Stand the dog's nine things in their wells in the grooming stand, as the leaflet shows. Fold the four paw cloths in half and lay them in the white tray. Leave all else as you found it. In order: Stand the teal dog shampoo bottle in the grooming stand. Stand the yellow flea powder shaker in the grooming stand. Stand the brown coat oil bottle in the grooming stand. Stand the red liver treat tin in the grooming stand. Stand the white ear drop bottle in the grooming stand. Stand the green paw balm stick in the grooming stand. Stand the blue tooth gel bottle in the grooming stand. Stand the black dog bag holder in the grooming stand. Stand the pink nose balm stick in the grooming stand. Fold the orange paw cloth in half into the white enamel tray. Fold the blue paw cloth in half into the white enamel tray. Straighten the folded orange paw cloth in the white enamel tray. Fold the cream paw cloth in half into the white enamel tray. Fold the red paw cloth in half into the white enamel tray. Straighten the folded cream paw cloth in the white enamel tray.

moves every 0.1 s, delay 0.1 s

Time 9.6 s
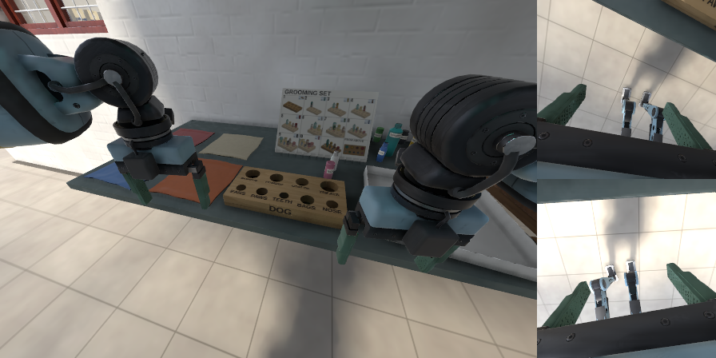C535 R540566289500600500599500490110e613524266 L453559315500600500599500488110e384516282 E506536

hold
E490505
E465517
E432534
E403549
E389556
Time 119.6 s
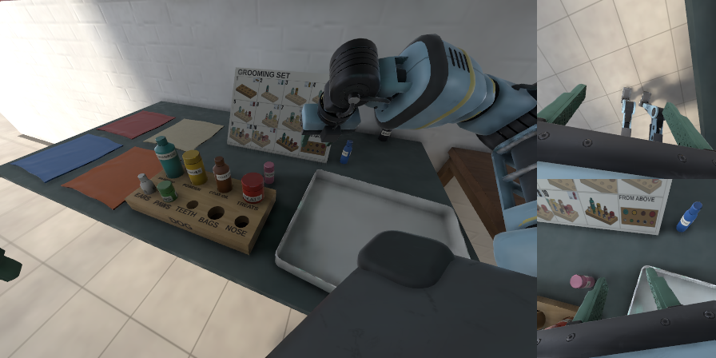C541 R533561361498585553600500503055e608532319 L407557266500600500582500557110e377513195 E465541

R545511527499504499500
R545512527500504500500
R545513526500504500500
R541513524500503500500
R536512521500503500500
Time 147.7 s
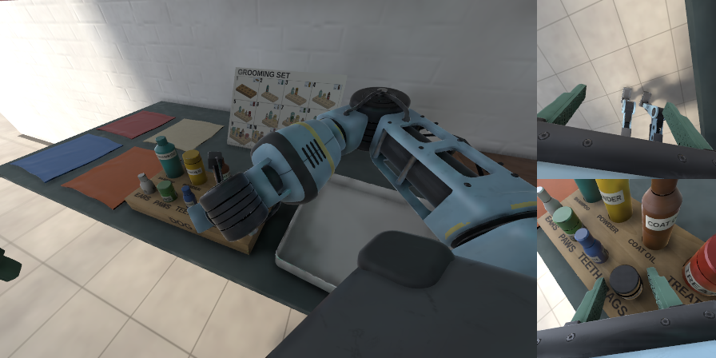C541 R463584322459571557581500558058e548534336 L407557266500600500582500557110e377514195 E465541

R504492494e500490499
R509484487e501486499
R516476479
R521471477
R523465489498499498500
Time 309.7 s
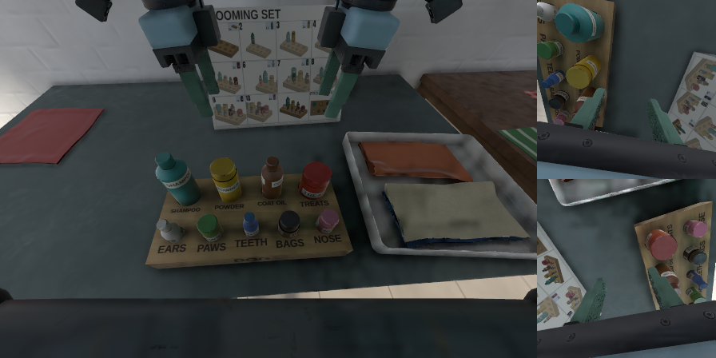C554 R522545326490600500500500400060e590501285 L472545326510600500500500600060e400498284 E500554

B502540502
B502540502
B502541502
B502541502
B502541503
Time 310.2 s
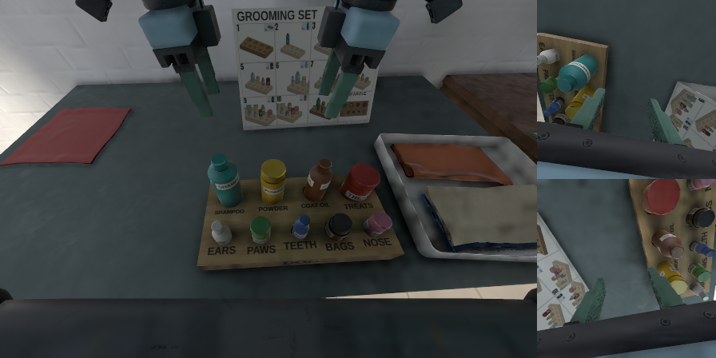C554 R522545326490600500500500400060e590501285 L472545326510600500500500600060e400498284 E500554

B502541503
B502541502
B502541502
B502541503
B502541503
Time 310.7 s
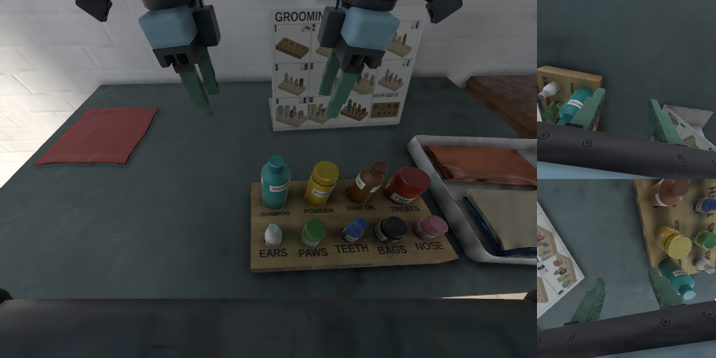C554 R522545326490600500500500400060e590501285 L472545326510600500500500600060e400498284 E500554

B502540502
B502540502
B503540502
B503540502
B502539502
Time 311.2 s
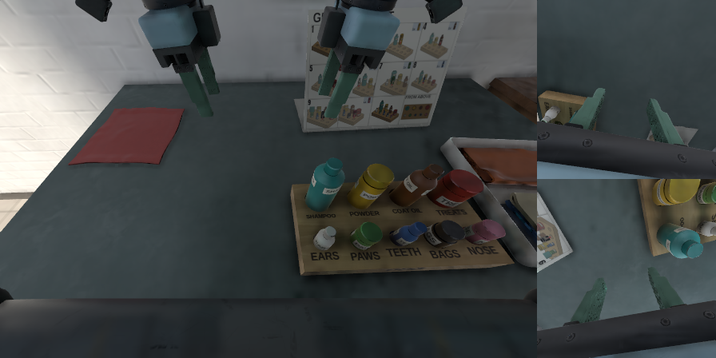C554 R522545326490600500500500400060e590501285 L472545326510600500500500600060e400498284 E500554

B502539503
B502539503
B502538502
B502537502
B502537502
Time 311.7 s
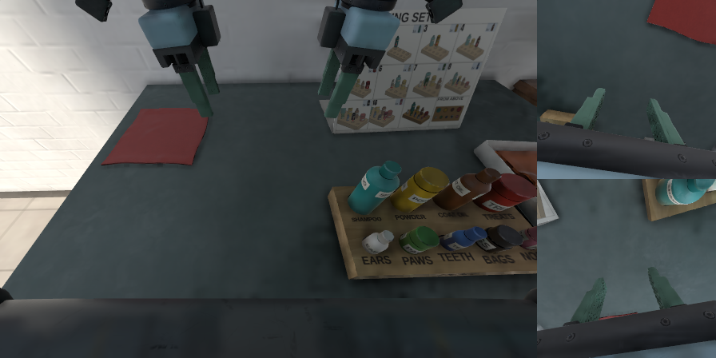C554 R522545326490600500500500400060e591501285 L472545326510600500500500600060e400498284 E500554

B502536502
B502536502
B501535502
B501534502
B502533502
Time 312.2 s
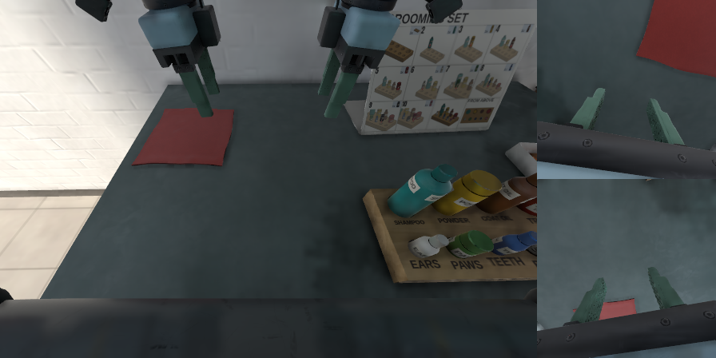C554 R522545326490600500500500400060e591501285 L472545326510600500500500600060e400498284 E500554

B502532502
B502532502
B502531502
B502530502
B501529501
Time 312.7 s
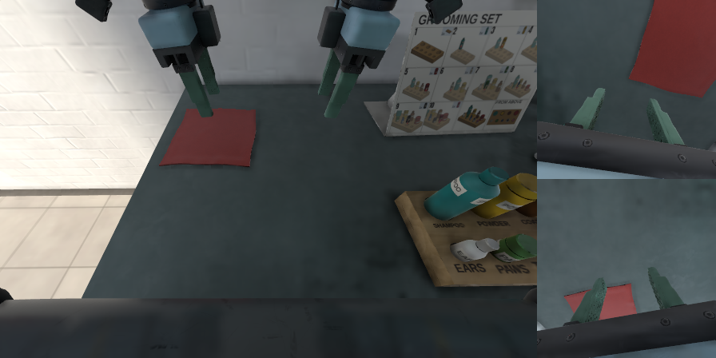C554 R522545326490600500500500400060e591501285 L472545326510600500500500600060e401498284 E500554

B501528501
B501527502
B501525502
B502524501
B502524501
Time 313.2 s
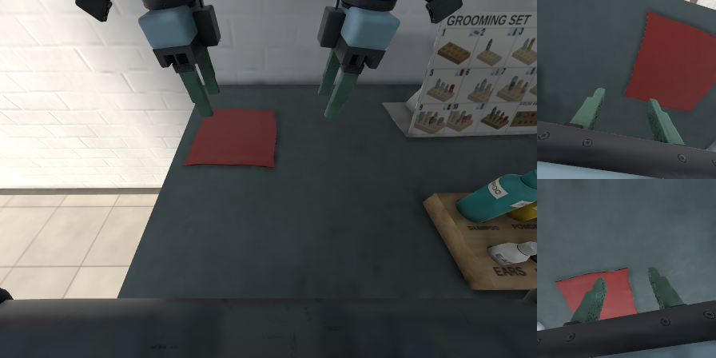C554 R522545326490600500500500400060e591501285 L472545326510600500500500600060e401498284 E500554

B501523501
B501521502
B501520501
B501519501
B501517501
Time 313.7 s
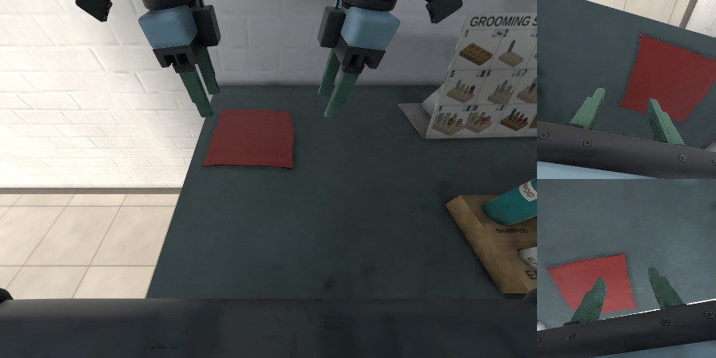C554 R522545326490600500500500400060e591501285 L472545326510600500500500600060e401498284 E500554

B501516501
B501515501
B501514501
B500512501
B500511500
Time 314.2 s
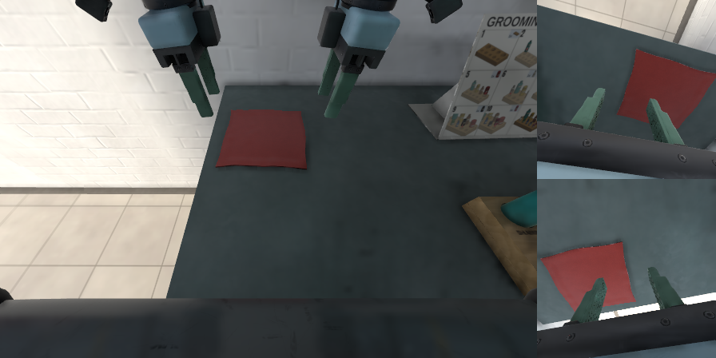C554 R522545326490600500500500400060e592501285 L472545326510600500500500600060e402498284 E500554

B501510500
B501508501
B500507501
B500505500
B500504500
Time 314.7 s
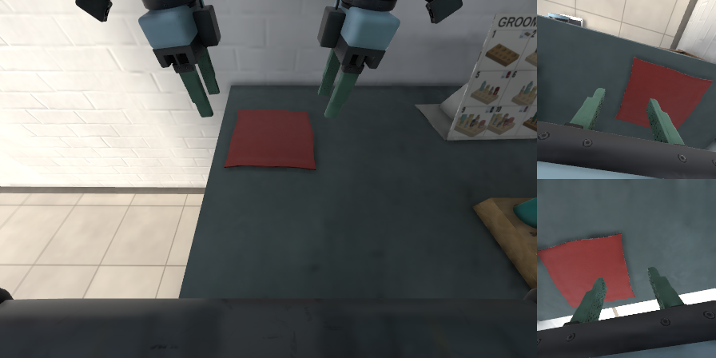C554 R522545326490600500500500400060e592501285 L472545326510600500500500600060e402498284 E500554

B500503500
hold
hold
hold
R501502508 L501502508
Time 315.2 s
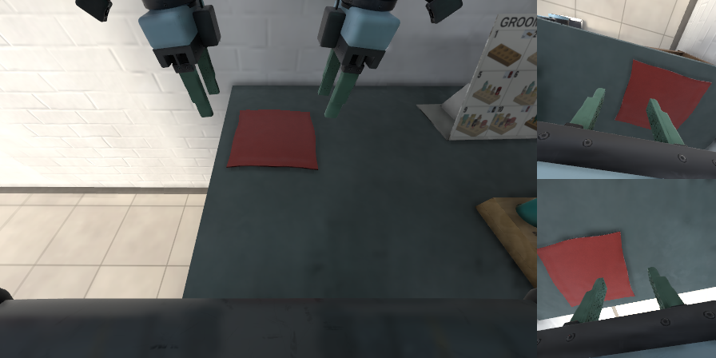C554 R522545326490600500500500400060e592501285 L472545326510600500500500600060e402498284 E500554

R502505517 L501505518
R504509527500501500500 L502509528500501500500
R505512533 L503511534
R505515535500501500500 L504514536500501500500
R505517535 L504516536
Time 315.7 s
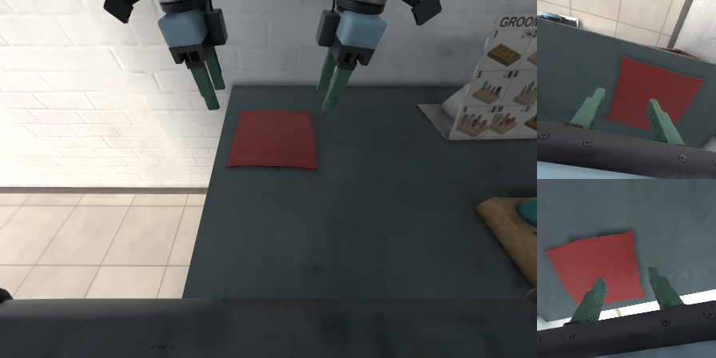C554 R524549338490599500499499400060e587506290 L474549339510599499501501600060e411504290 E500554

R504519533501501500500 L503518534501501500500
R504521531 L503521533
R504524528501501500500 L503525530501501501500
R504528525 L503528527
R503533519500501499500 L502532521
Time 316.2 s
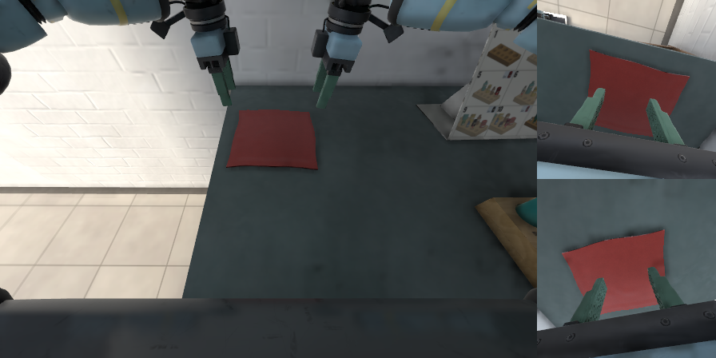C554 R526561355490599500497500400060e579515295 L476560357510600499503500600060e424514297 E500554

R502536513e492516506 L501535514
R500537506e499514503 L500538507501501500500
R500537501 L500538502
R500535499 L500536499
R501531499 L500532498e496512502
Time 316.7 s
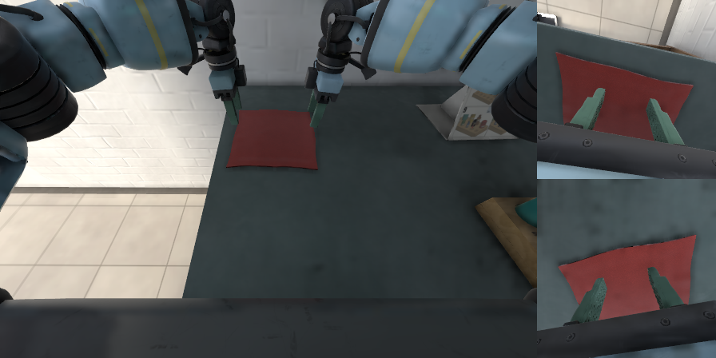C554 R527581360490600500496500400060e577524298 L476580362510600500504500600060e426524300 E500554

R500524498 L500524498e498507501
R500516498 L500516499
R500508499 L500508499
L500504499
hold
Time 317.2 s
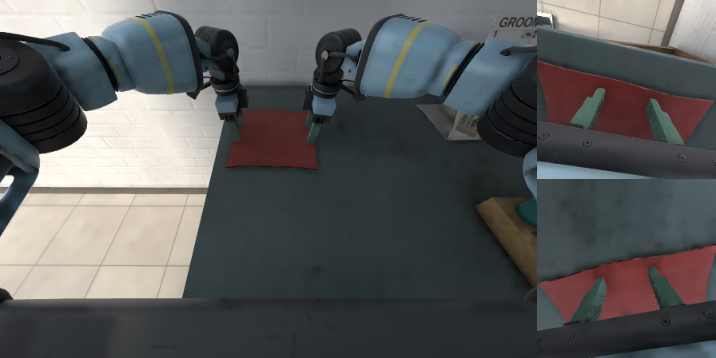C554 R527591360490600500496500400060e578528298 L476590361510600500504500600060e425527300 E500554

hold
R499502500 L500503500
R499505500 L499506500499500499500
R499506500 L499507500
R500506501501500500500 L499506500
R500505500 L500504500
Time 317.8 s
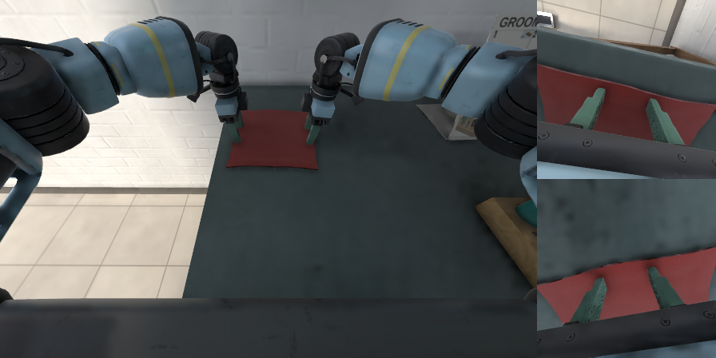C554 R526592360490600500496500400060e578529298 L476593362511599499504500600060e425529300 E500554

R500503500 L500503500
R500502500 L500503500
R500503500
hold
hold
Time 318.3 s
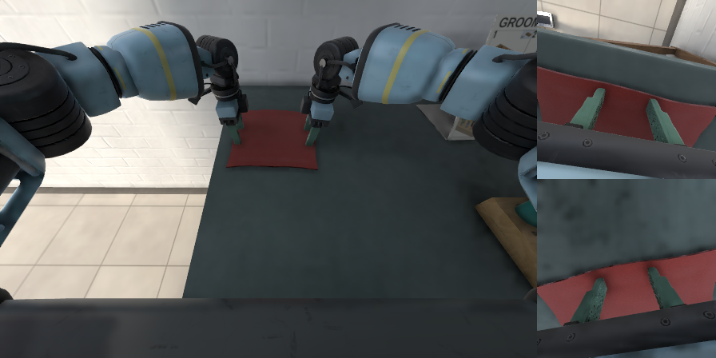C554 R526593360490599501496501400060e578529298 L476594362511599499504500600060e425529300 E500554

R500502500500500500494 L500502500500500500494
hold
R501502500500500500495 L500502500500500500494
hold
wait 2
R500502500499500500494 L500502500500500500494
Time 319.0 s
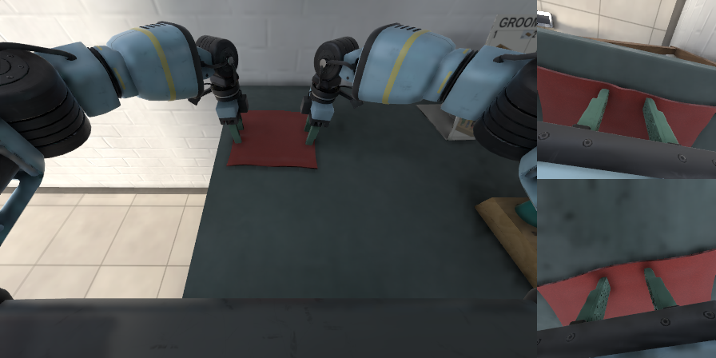C554 R526593360490599501496501400050e579529298 L476594362511599500504500600050e425529300 E500554

hold
R500502500500500500496 L500502500500500500495
hold
R500502500500500500497
hold
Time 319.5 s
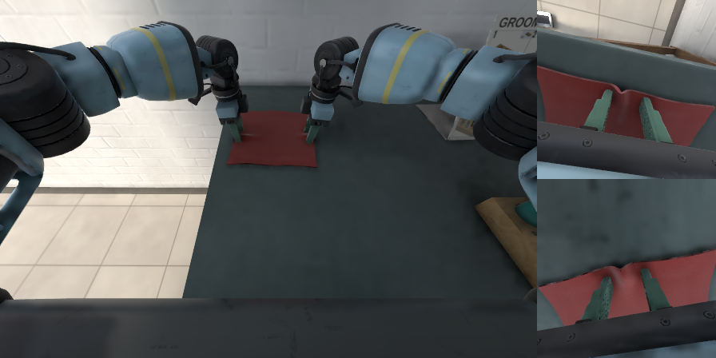C554 R526593360490599501496501400038e579529298 L476594362511599500504500600040e424529300 E500554

hold
hold
R500502501500500500494 L500502501499500500494
hold
R501502500500500500497 L500502500500500500495
hold
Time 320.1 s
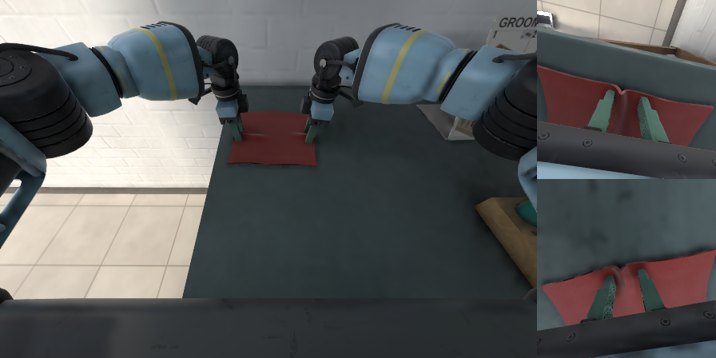C554 R526593360490599501496501400030e579529298 L476594362511599499504500600030e425529300 E500554

hold
hold
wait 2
R500502500499500500494 L500502500500500501494
hold
R501502500500500499495
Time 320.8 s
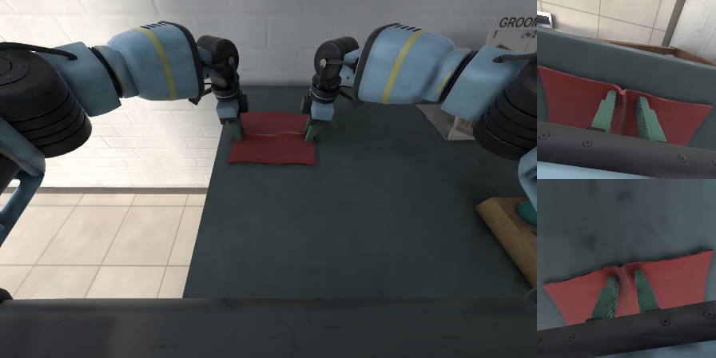C554 R526593360490599501496500400025e578529298 L476594362510600500504500600024e425529300 E500554

L499502500499500500495
hold
L500502500
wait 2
R500502500500500500494 L500502500500500500494
hold
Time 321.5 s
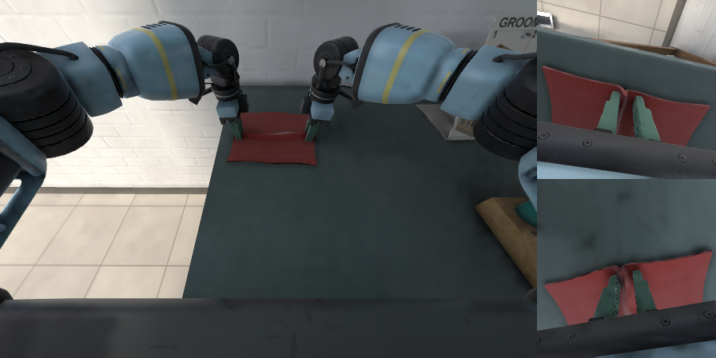C554 R526593360490600501496501400020e578529298 L476594362510599499504500600015e425529300 E500554

L499502501500500500495
R500502501499500500495
L499502501500500500497
R500503500500500500497
L499502501500500500497
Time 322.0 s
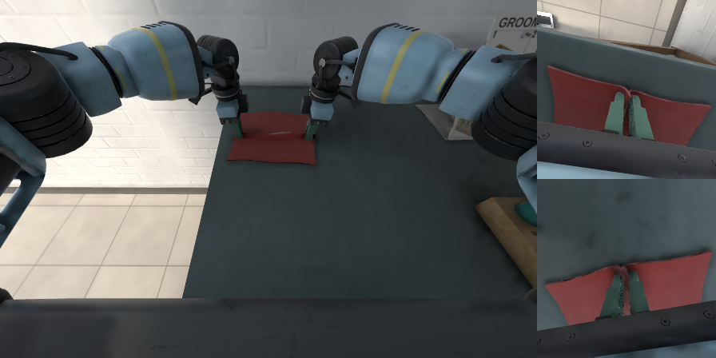C554 R526593360490600501496500400006e578529299 L476594361510599499504501600009e425529300 E500554

R500502500500500500497
hold
hold
L499503501500500500497
L499503501500500500504
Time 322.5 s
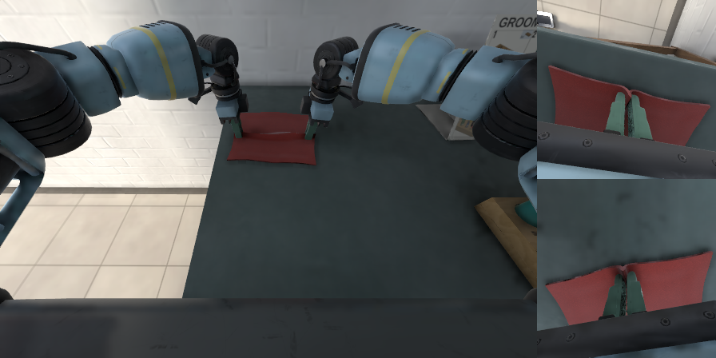C554 R526593360490600501496501400004e578529298 L476593362511599499504500600006e425529300 E500554

R500502500499500500504 L499504500500500501504
hold
hold
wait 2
R500496500 L499498501
R500490500 L499491501
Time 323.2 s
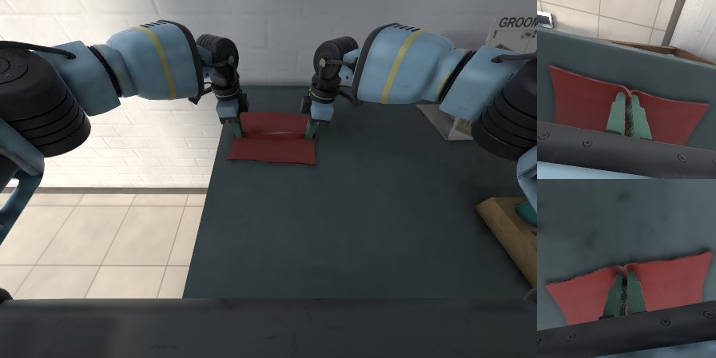C554 R526593360490600501496500400005e578529298 L476593362510599500504500600006e425528300 E500554

R501481500 L499482500
R501474500 L499475500499500500504
R500471500 L499471500
R500473500500499500500 L500471500
R500473500 L500471500
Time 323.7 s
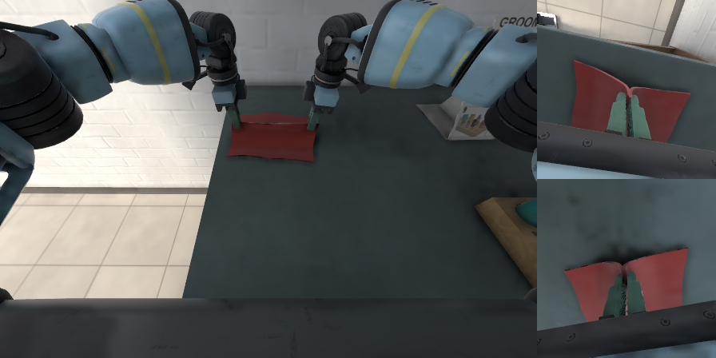C554 R527581360490599500496500400005e578523297 L476581362510599499504501600005e425523299 E500554

R500473500 L500472499
R500472500 L500472499
R500473499 L500472499
R500473499 L500472499
R500473498 L500472497
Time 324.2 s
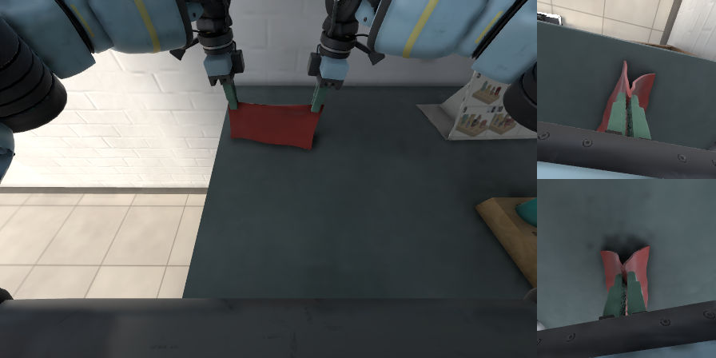C554 R527566359490599500497500400005e577516296 L476566361510599499504501600005e427516298 E500554

R500473494e500484495 L500473493
R500475490e503483494 L500475489
R500477487 L499477485
R499478485 L498479483500499500500e486483492
R497481481 L497483479e482483491
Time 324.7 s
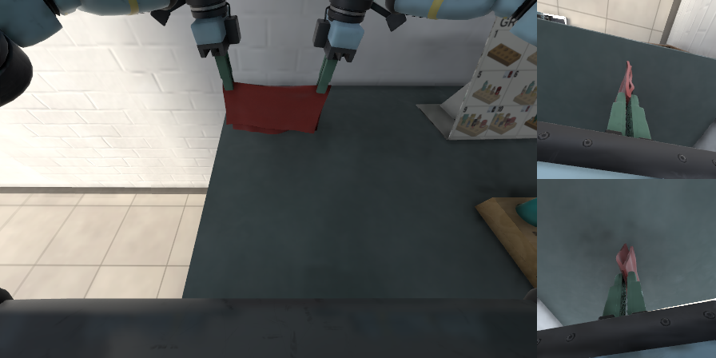C554 R527552354490600501497500400005e579508293 L476552356510600499504501600005e423507295 E500554

R495485479500499500500 L495487477500499500500
R494489479500498500500 L494491477500498500500
R493493481499498500500 L494494479
R494496485 L495497484499498500500
R495498489500499500500 L496499489
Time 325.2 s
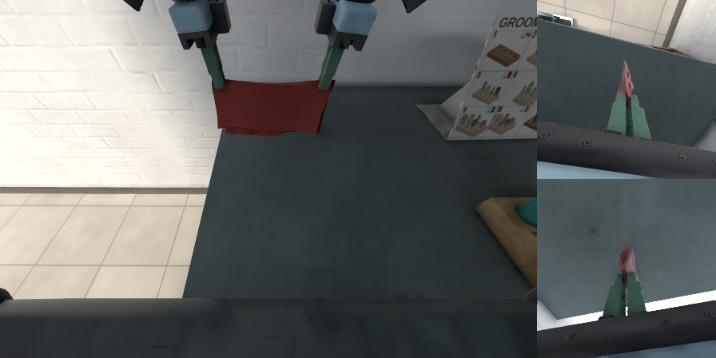C554 R524546344490600500499500400005e583504290 L473546344510600500501500600005e412502290 E500554

R498500494 L498500494
L499500498
R500500500
hold
R500500500500499500500
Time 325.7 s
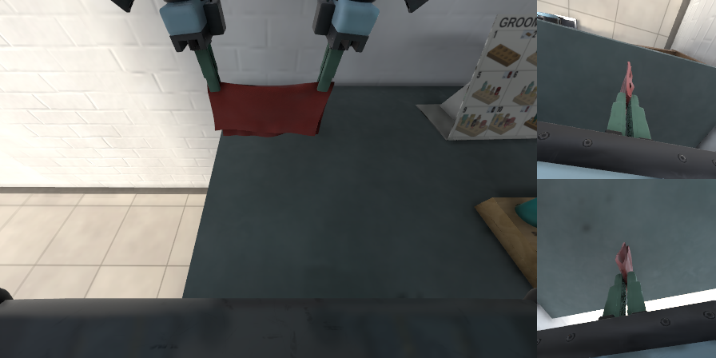C554 R523546341490600500500500400005e584504290 L472546342510600499500501600005e411502290 E500554

hold
hold
hold
hold
hold
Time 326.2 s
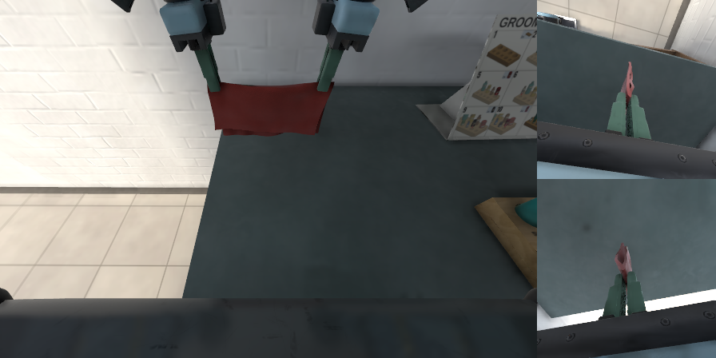C554 R523546341490600500501500400005e584504290 L472546342510600499500501600005e411502290 E500554

hold
hold
hold
hold
hold
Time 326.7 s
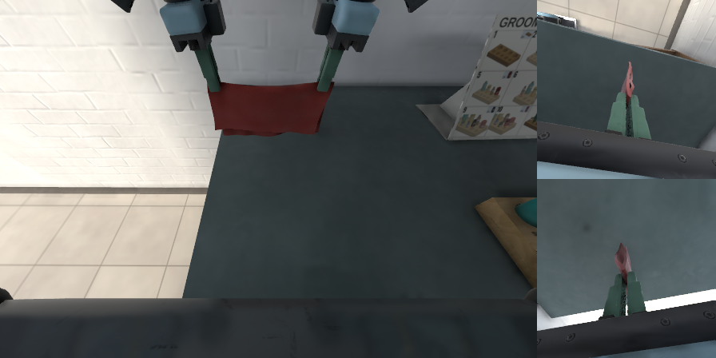C554 R523546341490600500500500400005e584504290 L472546342510600499500501600005e411502290 E500554

hold
hold
hold
hold
hold
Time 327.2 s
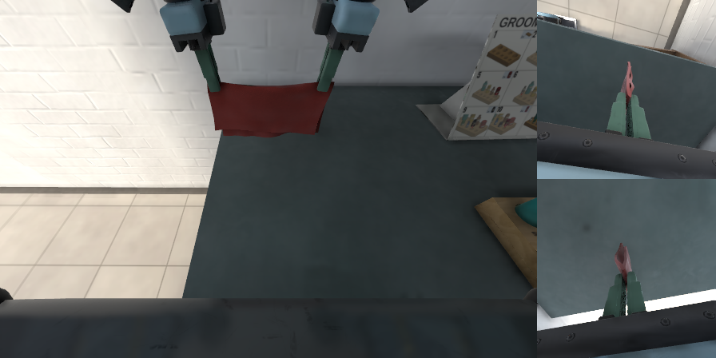C554 R523546341490600500500500400005e584504290 L472546342510600499500501600005e411502290 E500554

hold
hold
hold
hold
B500499500
B500497500
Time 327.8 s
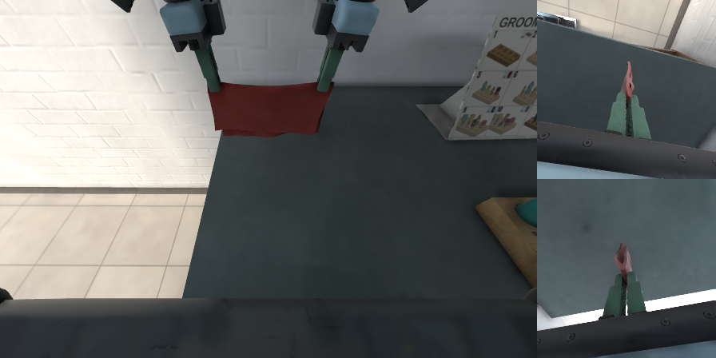C554 R523546341490600500500500400005e584504290 L472546342510600499500501600005e411502290 E500554

R500500500 B500495500
B500494499
B501492499
B501491500
B500490500
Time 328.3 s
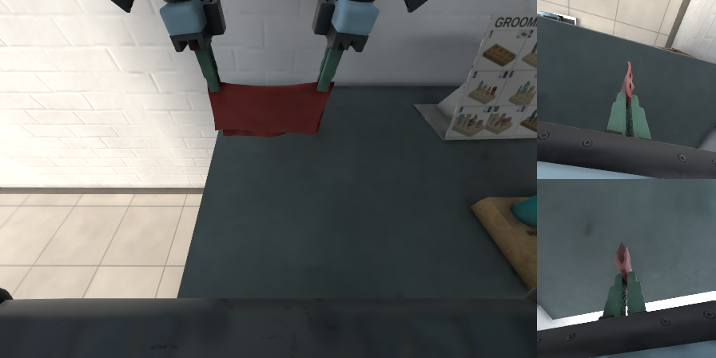C554 R523546341490600500500500400005e585504290 L472546342510600499500501600005e411502290 E500554

B500489499
B500487499
B501486499
B501484499
B501483499
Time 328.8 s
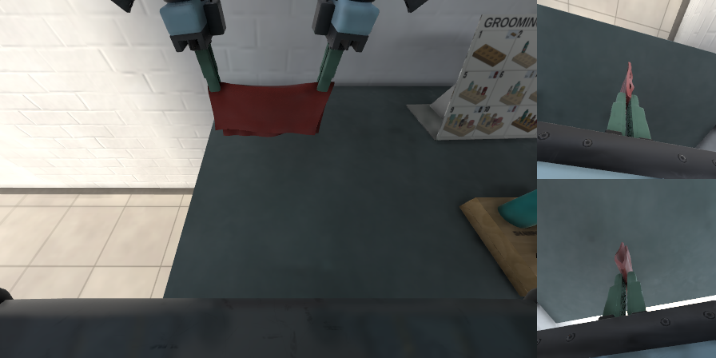C554 R523546341490600500500500400005e585504290 L472546342510600499500501600005e412502290 E500554

B501482499
B501481499
B500480499
B500478499
B501477499
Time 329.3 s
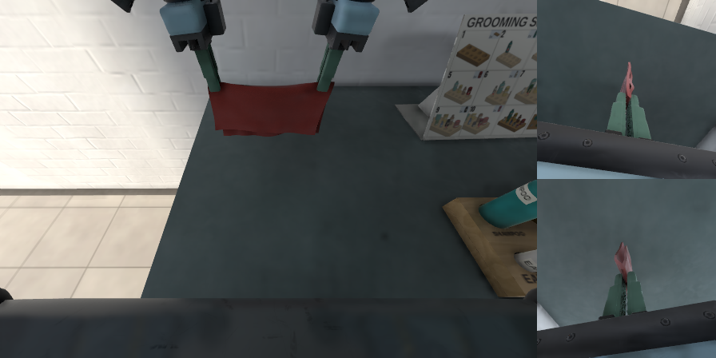C554 R523546341490600500501500400005e586504290 L472546342510600499500501600005e412502290 E500554

B501476499
B501475498
B501474498
B501473498
B501471499
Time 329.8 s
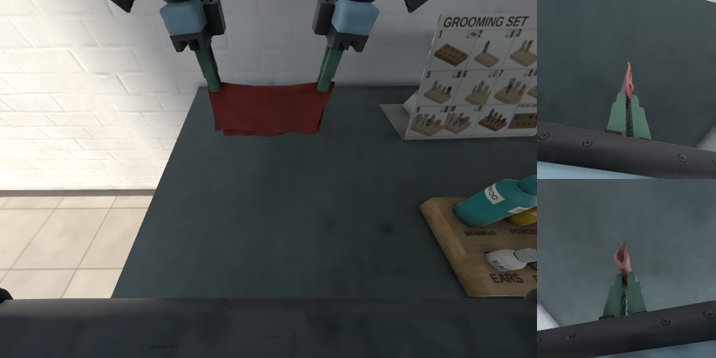C554 R523546341490600500501500400005e586504290 L472546342510600499500501600005e412502290 E500554

B501470499
B502470498
B502469498
B501468498
B501467498
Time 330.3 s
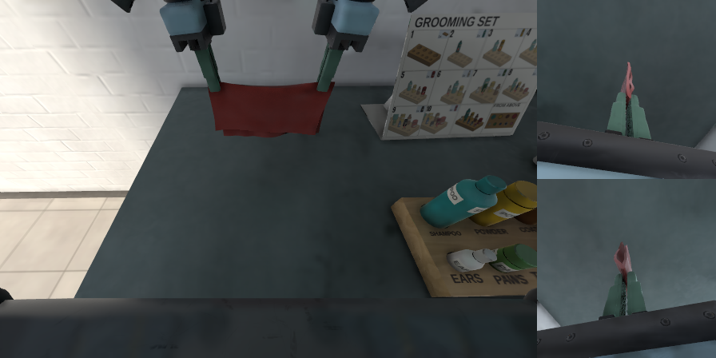C554 R523546341490600500501500400005e586504290 L472546342510600499500501600005e413502290 E500554

B501466498
B501465498
B501465498
B502464498
B502463498
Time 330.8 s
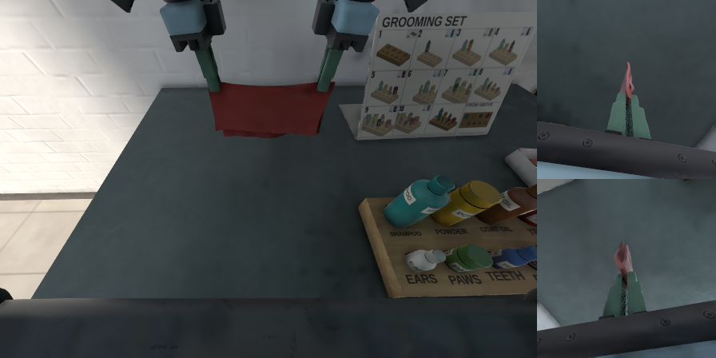C554 R523546341490600500501500400005e586504290 L472546342509600499500501600005e413502290 E500554

B502462498
B501462498
B501462498
B501462498
B502461498
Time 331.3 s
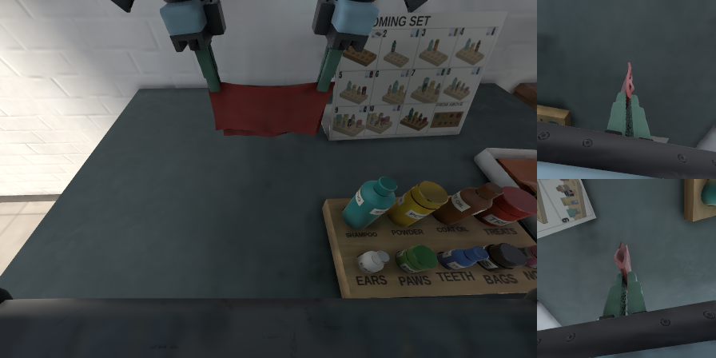C554 R523546341490600500501500400005e586504290 L472546342510600499500501600005e413502290 E500554

B502460497
B502460497
B501460498
B501460498
B501459498
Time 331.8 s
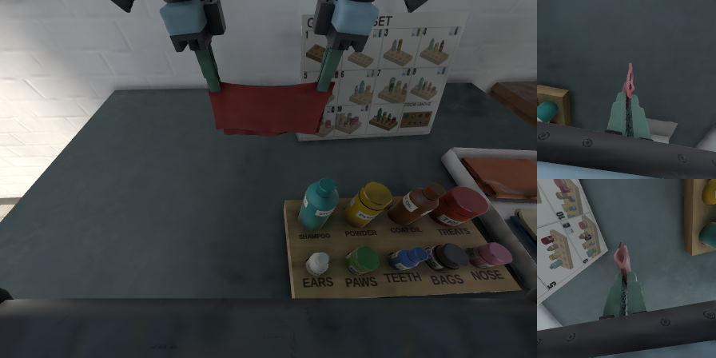C554 R523546341490600500501500400005e586504290 L472546342509600499500501600005e413502290 E500554

B502459498
B502459498
B502459497
B501459497
B501459498
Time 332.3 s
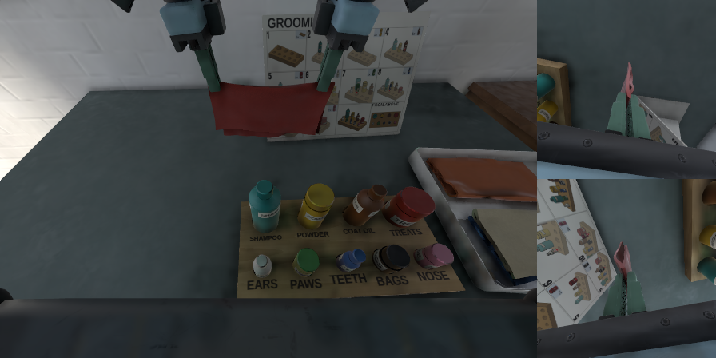C554 R523546341490600500501500400005e587504290 L472546342510600499500501600005e413502290 E500554

B502459498
B502460498
B502460497
B501460497
B501460498
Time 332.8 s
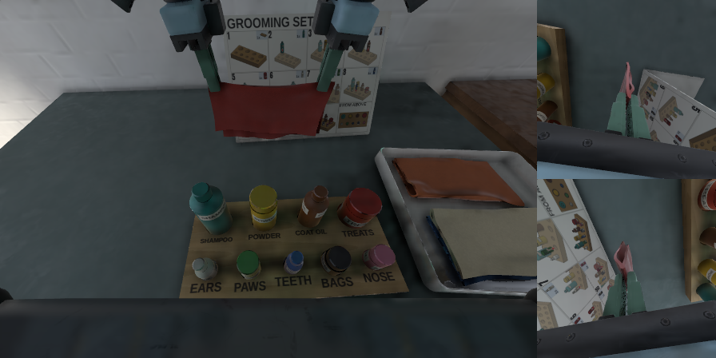C554 R523546341490600500501500400005e587504290 L472546342510600499500501600005e413502290 E500554

B502460498
B502461498
B501462498
B501462498
B502462498
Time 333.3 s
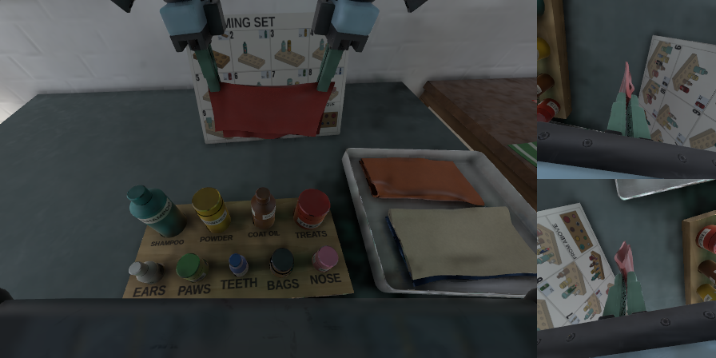C554 R523546341490600500501500400005e586504290 L472546342509600499500501600005e413502290 E500554

B502463498
B501464498
B501464498
B501465498
B501466498
